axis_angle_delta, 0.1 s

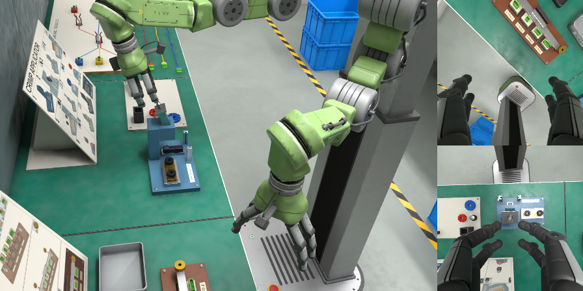R 559 -51 1022, -31 2 -95, 6 100 0, 28, tips 19 -22 146, 18 22 147, -18 22 147, -18 -22 147. L 387 462 997, -1 0 -100, 65 -76 0, 126, tips 18 74 147, 18 -74 147, -18 -74 147, -18 74 147. Base. Camera 682 970 1681, -24 -74 -62, -96 26 7

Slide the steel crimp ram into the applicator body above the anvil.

right position: -0.1 0.0 0.0; rotation: -0.41 -0.73 0.54 0.3; gripper: 2.6; thumb: 0.0 0.1 0.1; index: 0.0 0.0 0.0; middle: 0.0 -0.1 0.0; ring: 0.0 0.1 0.0
left position: -0.1 0.0 0.0
base: 0.0 0.0 0.0
